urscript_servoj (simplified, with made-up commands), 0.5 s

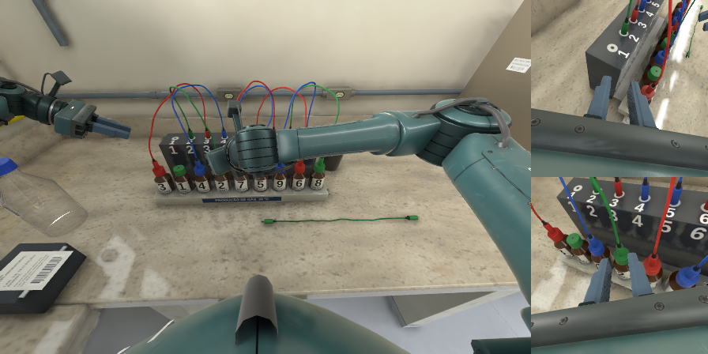R joints 96 16 -94 112 -140 66 76, 493 92 196, 71 43 -56, 53 -84 3, 23. L joints 97 54 -97 43 -30 84 -85, 595 388 221, 29 -78 -55, -94 -33 -2, 23. Torso joints 434. Base. Camera 113 -3 459, 75 -2 -66, -3 -100 0
right: servoj([1.6796, 0.2862, -1.6340, 1.9494, -2.4358, 1.1559, 1.3253])
right: rq_move(201)
left: servoj([1.6978, 0.9507, -1.6917, 0.7484, -0.5295, 1.4685, -1.4796])
left: rq_move(201)
set_torso([0.434])
set_base([0.000, 0.000, 0.0000])

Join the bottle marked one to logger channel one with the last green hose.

right: servoj([1.8132, 0.5362, -1.6481, 2.0540, -1.9978, 1.1255, 0.8888])
left: servoj([1.8536, 1.0887, -1.7842, 1.1786, -0.8061, 1.3584, -1.2723])
